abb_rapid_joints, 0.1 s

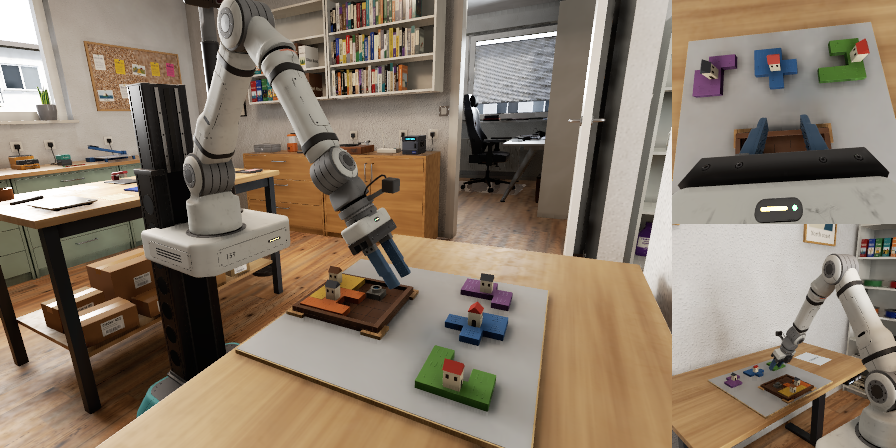R joints 7 32 114 82 9 86, 660 -40 91, 55 8 -83, 13 -99 -1, 46. Torso joints 411. Base. Camera 964 -606 368, -59 76 -27, 79 61 -4
MoveAbsJ [7.0,31.7,114.2,82.1,8.6,86.3], vmax, fine, tool0;
g_MoveTo 46.1;
Set_torso [411.2];
Set_base [0.0,0.0,0.0];

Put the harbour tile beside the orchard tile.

MoveAbsJ [5.4,34.1,109.5,70.7,7.4,99.4], vmax, fine, tool0;
Set_base [0.1,0.0,0.0];
